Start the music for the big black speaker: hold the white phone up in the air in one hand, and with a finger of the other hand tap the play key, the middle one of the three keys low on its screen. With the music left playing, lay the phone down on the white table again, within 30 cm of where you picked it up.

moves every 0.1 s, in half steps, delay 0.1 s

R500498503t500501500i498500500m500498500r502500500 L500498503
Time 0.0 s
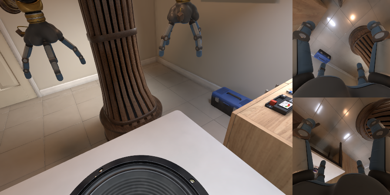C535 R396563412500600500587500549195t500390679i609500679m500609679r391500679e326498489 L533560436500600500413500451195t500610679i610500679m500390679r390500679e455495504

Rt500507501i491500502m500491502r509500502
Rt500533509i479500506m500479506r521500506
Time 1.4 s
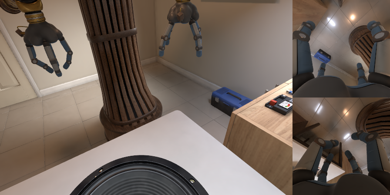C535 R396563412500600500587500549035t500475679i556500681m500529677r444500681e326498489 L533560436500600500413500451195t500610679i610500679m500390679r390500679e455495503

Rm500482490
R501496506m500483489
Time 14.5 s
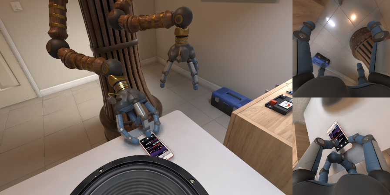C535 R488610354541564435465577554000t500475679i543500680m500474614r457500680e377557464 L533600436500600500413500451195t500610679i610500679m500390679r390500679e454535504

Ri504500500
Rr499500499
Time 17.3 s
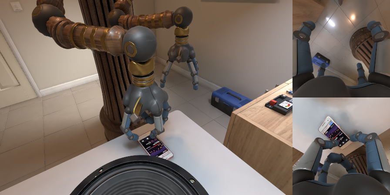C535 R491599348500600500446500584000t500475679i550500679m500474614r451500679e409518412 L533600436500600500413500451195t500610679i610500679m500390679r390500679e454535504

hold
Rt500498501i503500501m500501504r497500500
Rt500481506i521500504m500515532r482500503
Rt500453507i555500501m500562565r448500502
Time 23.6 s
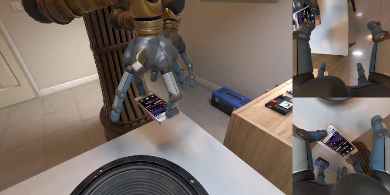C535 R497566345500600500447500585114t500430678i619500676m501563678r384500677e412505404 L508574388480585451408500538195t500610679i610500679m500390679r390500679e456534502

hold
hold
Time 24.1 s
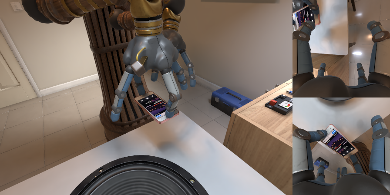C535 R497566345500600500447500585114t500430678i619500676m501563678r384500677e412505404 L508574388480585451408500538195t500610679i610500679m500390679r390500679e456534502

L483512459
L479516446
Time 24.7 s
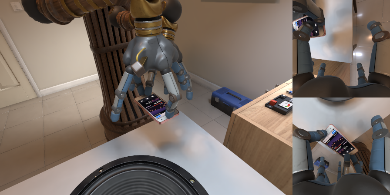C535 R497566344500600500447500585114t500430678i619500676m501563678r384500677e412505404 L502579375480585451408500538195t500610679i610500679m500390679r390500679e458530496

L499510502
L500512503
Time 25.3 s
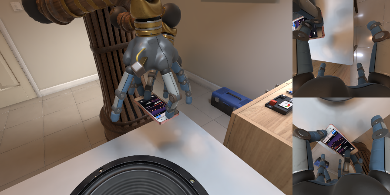C535 R497566344500600500447500585114t500430678i619500676m501563678r384500677e412505404 L502582374479584450408500538195t500610679i612500678m500390679r390500679e459531496

L500492503i495500502
L501484506
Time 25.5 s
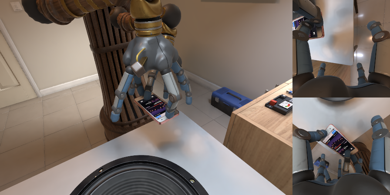C535 R497566344500600500447500585114t500430678i619500676m501563678r384500677e412505404 L502583374479584450408500538195t500610679i613500678m500390679r390500679e459531496

L503478510i495499502e496488489
L505474519i497499501e492490494
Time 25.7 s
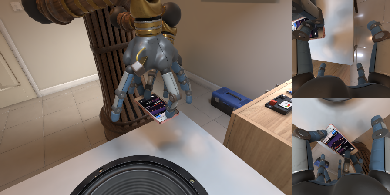C535 R497566345500600500447500585114t500430678i619500676m501563678r384500677e412505404 L502581374479584450408500538195t500610679i610500679m500390679r390500679e458531496

L514474538i501500500
L519480547
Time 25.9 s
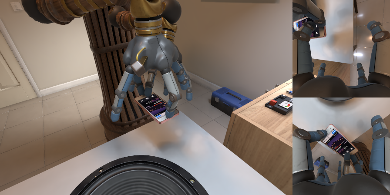C535 R497566345500600500447500585114t500430678i619500676m501563678r384500677e412505404 L502578376480584450408500538195t500610679i608500680m500390679r390500679e457530496

L514488534
L505496514
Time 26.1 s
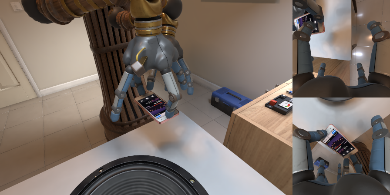C535 R497566345500600500447500585114t500430678i619500676m501563678r384500677e412505404 L504576381480584450408500538195t500610679i609500679m500390679r390500679e456532498

hold
hold
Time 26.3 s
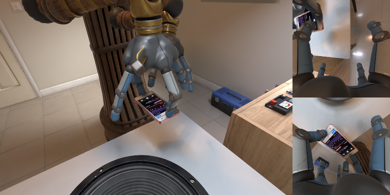C535 R497566345500600500447500585114t500430678i619500676m501563678r384500677e412505404 L505576382480584450408500538195t500610679i610500679m500390679r390500679e456532499

hold
hold
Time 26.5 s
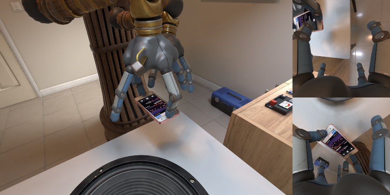C535 R497566344500600500447500585114t500430678i619500676m501563678r384500677e412505404 L505576382480585451408500538195t500610679i610500679m500390679r390500679e456532499

L507494520
R501502506 L513492543
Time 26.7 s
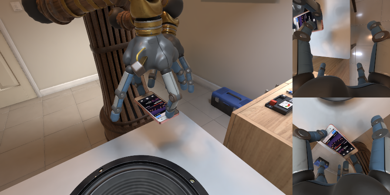C535 R497566345500600500447500585114t500430678i619500676m501563678r384500677e412505404 L505576382480585451408500538195t500610679i610500679m500390679r390500679e456532499

R501518506 L522488573
R500538503 L530484596
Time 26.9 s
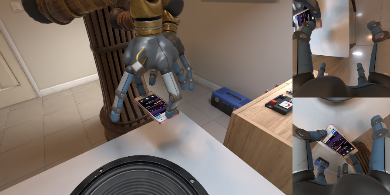C535 R497566345500600500447500585114t500430678i619500676m501563678r384500677e412505404 L506575386480585451408500538195t500610679i610500679m500390679r390500679e456534501

R500564503501500498500 L534482607e499530544
R500588503 L534484604
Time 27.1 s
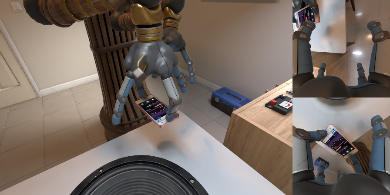C535 R497571345500600500447500585114t500430678i619500676m501563678r384500677e412506405 L510574396480584450408500538195t500610679i610500679m500390679r390500679e456538507

R499604504 L526488581
R499606504 L517494551
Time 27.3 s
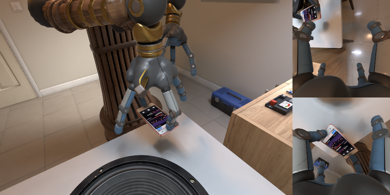C535 R497580345500600501447499585114t500430678i619500676m501563678r384500677e414510407 L513572407480584450407501538195t500610679i610500679m500390679r390500679e455541513

R500592503 L509498525
R500574503 L503498510
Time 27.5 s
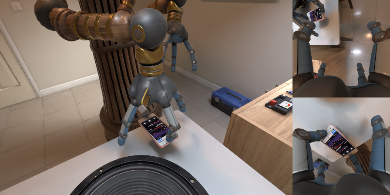C535 R497593345500600502447499585114t500430678i619500676m501563678r384500677e416513410 L515571413480584450408501538195t500610679i610500679m500390679r390500679e456543515

R500554503
R500538503
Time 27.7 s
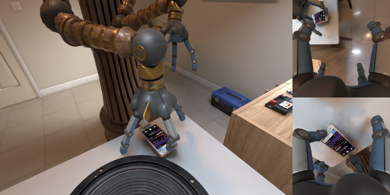C535 R497601345500600502447499585114t500430678i619500676m501563678r384500677e418515412 L516571414480584450408500538195t500610679i610500679m500390679r390500679e456543516

R500524503
R499514504500500500500
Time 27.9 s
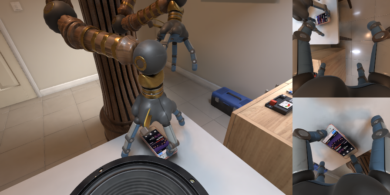C535 R497606345500600501447499585114t500430678i619500676m501563678r384500677e420516413 L516571414480585451408500538195t500610679i610500679m500390679r390500679e456543515

R500508503
R500502503
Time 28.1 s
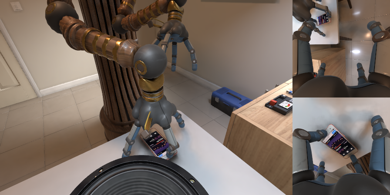C535 R497608345500600502447499585114t500430678i619500676m501563678r384500677e421517413 L516571414480585451408500538195t500610679i610500679m500390679r390500679e456543515

hold
hold
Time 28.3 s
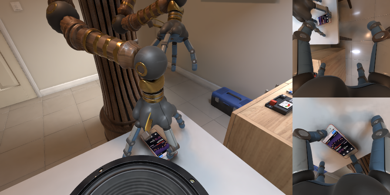C535 R497609345501600501447499585114t500430678i619500676m501563678r384500677e421517413 L516571414480585451408500538195t500610679i610500679m500390679r390500679e456543515

hold
R500500503
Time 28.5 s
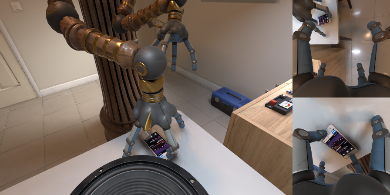C535 R497609345501600501447499585114t500430678i619500676m501563678r384500677e421517413 L516571414480585451408500538195t500610679i610500679m500390679r390500679e456543515

hold
R498500503
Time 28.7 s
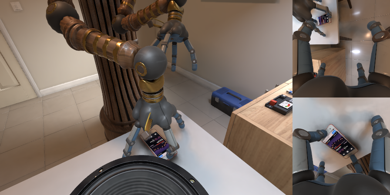C535 R497609345500600501447499585114t500430678i619500676m501563678r384500677e421517413 L516571414480585451408500538195t500610679i610500679m500390679r390500679e456543515

hold
hold
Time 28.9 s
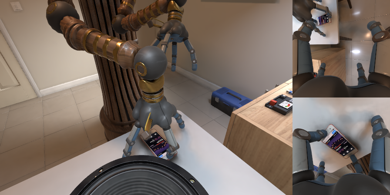C535 R497609345500600501447499585114t500430678i619500676m501563678r384500677e421517413 L516571414480585451408500538195t500610679i610500679m500390679r390500679e456543515

R498500506i500500499
R497500508t500521497i506500496m500468491r494500497
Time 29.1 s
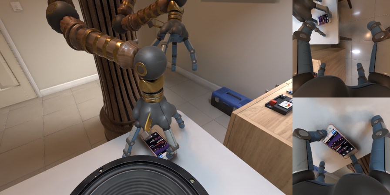C535 R497609345500600501447499585114t500430678i619500676m500563678r384500677e421517413 L516571414480585451408500538195t500610679i610500679m500390679r390500679e456543515

R494500511t500506500i516500491m499493499r484500491
R493498512t500494501i517500490m499513501r476500485
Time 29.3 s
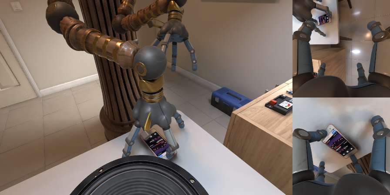C535 R497609345500600501447499585114t500430678i620500675m501563678r383500677e420517413 L516571414480585451408500538195t500610679i610500679m500390679r390500679e456543515

R493498512t500491500i516500489m499517500r479500486
R496496512t500490500m500518500r486500489
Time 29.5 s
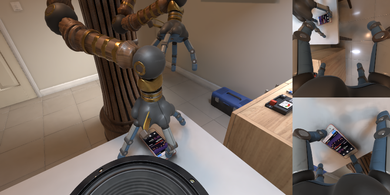C535 R496609346500600501447499585115t500429679i634500668m500563678r369500669e419518414 L516571414480585451408500538195t500610679i610500679m500390679r390500679e456543515

Rt500492500m500508500r493500494
Ri505500496m500502500
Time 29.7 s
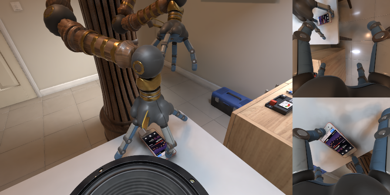C535 R495609347501600501447499585136t500422679i639500664m500577679r358500661e417519414 L516571414480585451408500538195t500610679i610500679m500390679r390500679e456543515

Ri505500495
R500498503
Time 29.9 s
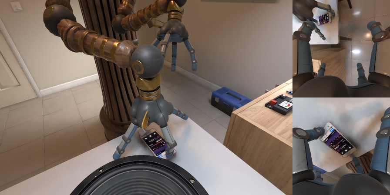C535 R495609347501600501447499585141t500419679i642500661m500580679r355500658e417519414 L516571414480585451408500538195t500610679i610500679m500390679r390500679e456543515

Ri504500496m500499500
R500492503t500501500i503500497
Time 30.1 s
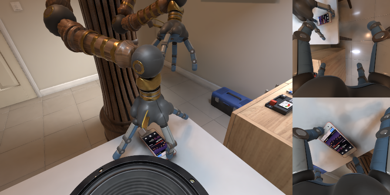C535 R496609347501600501447499585141t500419679i642500661m500579679r354500658e417519414 L516571414480585451408500538195t500610679i610500679m500390679r390500679e456543515

R500482503
R499460504t500502500e491484488
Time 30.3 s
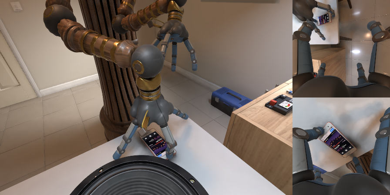C535 R496608347501600501447499585141t500419679i642500661m500579679r354500658e417519414 L516571414480585451408500538195t500610679i610500679m500390679r390500679e456543515

R497436508t500502500i503500497
R494410511
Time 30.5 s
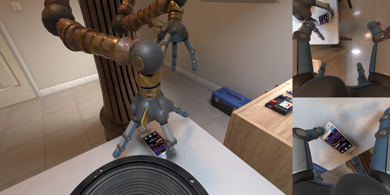C535 R496605348501600501447499585140t500420679i641500662m500579679r354500658e415518413 L516571414480585451408500538195t500610679i610500679m500390679r390500679e456543515

R492394517i503500497
R491390515i503500497
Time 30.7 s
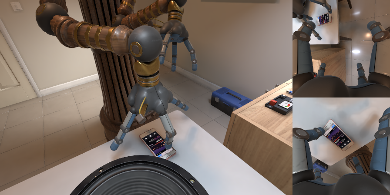C535 R495596348501600501447500585139t500421679i640500663m500579679r354500658e412517411 L516571414480585451408500538195t500610679i610500679m500390679r390500679e456543515

R492398514i503500497
R496424512
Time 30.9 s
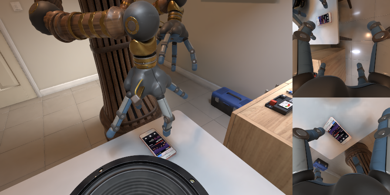C535 R494584350501600500447500585138t500421679i638500664m500579679r354500658e408515410 L516571414480585451408500538195t500610679i610500679m500390679r390500679e456543515

R497452510
R498476506
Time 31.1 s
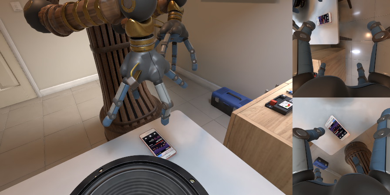C535 R493575351501600501447500585138t500421679i637500665m500579679r354500658e406513408 L516571414480585451408500538195t500610679i610500679m500390679r390500679e456543515

R500490503i506500495
hold
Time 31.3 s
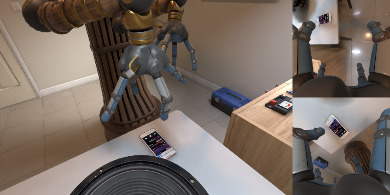C535 R493572351501600501447500585138t500421679i637500665m500579679r354500658e406512408 L516571414480585451408500538195t500610679i610500679m500390679r390500679e456543515

hold
Ri505500496
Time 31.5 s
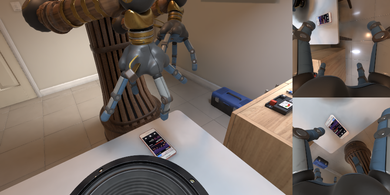C535 R493572351501600501447499585138t500421679i639500664m500579679r354500658e406512408 L516571414480585451408500538195t500610679i610500679m500390679r390500679e456543515

Ri505500496
Ri505500496
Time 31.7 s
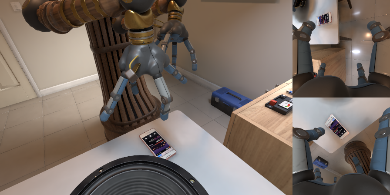C535 R493572351501600501447499585138t500421679i640500663m500579679r354500658e406512408 L516571414480585451408500538195t500610679i610500679m500390679r390500679e456543515

Ri504500496
hold
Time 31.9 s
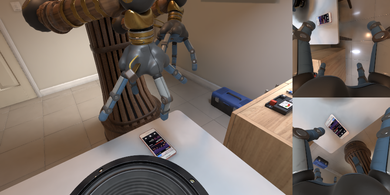C535 R493572351501600501447499585138t500421679i643500660m500579679r354500658e406512408 L516571414480585451408500538195t500610679i610500679m500390679r390500679e456543515

hold
hold
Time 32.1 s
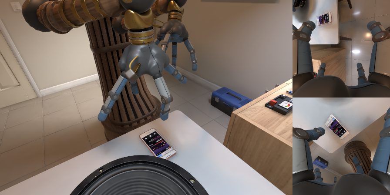C535 R493572351501600502447499585138t500421679i645500658m500579679r354500658e406512408 L516571414480585451408500538195t500610679i610500679m500390679r390500679e456543515

hold
hold
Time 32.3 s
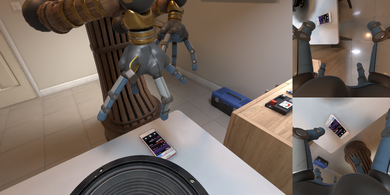C535 R493572351501600502447499585138t500421679i646500658m500579679r354500658e406512408 L516571414480585451408500538195t500610679i610500679m500390679r390500679e456543515

hold
hold
